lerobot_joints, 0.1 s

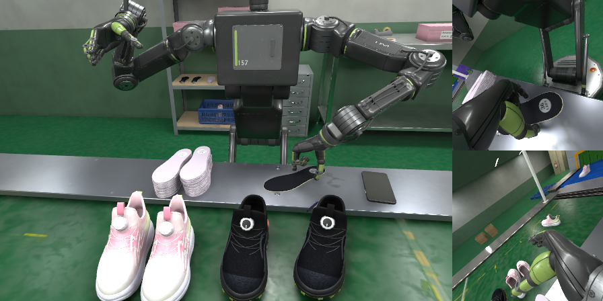R joints -2 62 47 144 -118 83 -71, 395 -346 395, 72 56 -41, 60 -80 -5, 96, tips 15 -12 123, 21 106 124, 4 106 125, -13 107 122, -28 104 102. L joints 68 56 -95 110 109 -60 -90, 324 163 14, 8 -7 -99, 62 79 -1, 42, tips 14 -8 124, 15 -85 125, 6 -43 74, -10 -40 66, -21 -39 59. Torso joints 397. Camera 1147 40 513, -88 -13 -46, -13 99 -3
{"right_j1.pos": -1.6, "right_j2.pos": 61.5, "right_j3.pos": 46.8, "right_j4.pos": 143.6, "right_j5.pos": -118.4, "right_j6.pos": 83.2, "right_j7.pos": -71.5, "right_grip.pos": 100, "right_thumb_x.pos": 14.9, "right_thumb_y.pos": -12.0, "right_thumb_z.pos": 123.1, "right_index_x.pos": 21.1, "right_index_y.pos": 105.6, "right_index_z.pos": 124.2, "right_middle_x.pos": 3.9, "right_middle_y.pos": 106.3, "right_middle_z.pos": 125.3, "right_ring_x.pos": -12.5, "right_ring_y.pos": 106.7, "right_ring_z.pos": 121.6, "right_little_x.pos": -28.2, "right_little_y.pos": 104.3, "right_little_z.pos": 102.2, "left_j1.pos": 67.6, "left_j2.pos": 56.4, "left_j3.pos": -95.0, "left_j4.pos": 109.6, "left_j5.pos": 108.8, "left_j6.pos": -59.6, "left_j7.pos": -89.7, "left_grip.pos": 43, "left_thumb_x.pos": 14.5, "left_thumb_y.pos": -7.7, "left_thumb_z.pos": 123.9, "left_index_x.pos": 15.1, "left_index_y.pos": -85.2, "left_index_z.pos": 125.2, "left_middle_x.pos": 6.1, "left_middle_y.pos": -43.5, "left_middle_z.pos": 74.3, "left_ring_x.pos": -9.6, "left_ring_y.pos": -40.4, "left_ring_z.pos": 65.8, "left_little_x.pos": -21.4, "left_little_y.pos": -38.9, "left_little_z.pos": 59.4, "t1.pos": 397.1}

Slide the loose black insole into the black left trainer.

{"right_j1.pos": -1.6, "right_j2.pos": 61.5, "right_j3.pos": 46.8, "right_j4.pos": 143.6, "right_j5.pos": -118.4, "right_j6.pos": 83.2, "right_j7.pos": -71.5, "right_grip.pos": 100, "right_thumb_x.pos": 14.9, "right_thumb_y.pos": -12.0, "right_thumb_z.pos": 123.1, "right_index_x.pos": 21.1, "right_index_y.pos": 105.6, "right_index_z.pos": 124.3, "right_middle_x.pos": 3.9, "right_middle_y.pos": 106.3, "right_middle_z.pos": 125.3, "right_ring_x.pos": -12.6, "right_ring_y.pos": 106.7, "right_ring_z.pos": 121.6, "right_little_x.pos": -28.2, "right_little_y.pos": 104.3, "right_little_z.pos": 102.2, "left_j1.pos": 66.5, "left_j2.pos": 59.4, "left_j3.pos": -95.3, "left_j4.pos": 113.8, "left_j5.pos": 105.6, "left_j6.pos": -54.1, "left_j7.pos": -81.8, "left_grip.pos": 43, "left_thumb_x.pos": 14.7, "left_thumb_y.pos": -7.9, "left_thumb_z.pos": 123.9, "left_index_x.pos": 15.1, "left_index_y.pos": -85.4, "left_index_z.pos": 125.2, "left_middle_x.pos": 6.1, "left_middle_y.pos": -43.0, "left_middle_z.pos": 73.9, "left_ring_x.pos": -9.6, "left_ring_y.pos": -40.4, "left_ring_z.pos": 66.0, "left_little_x.pos": -21.2, "left_little_y.pos": -39.0, "left_little_z.pos": 59.5, "t1.pos": 397.1}
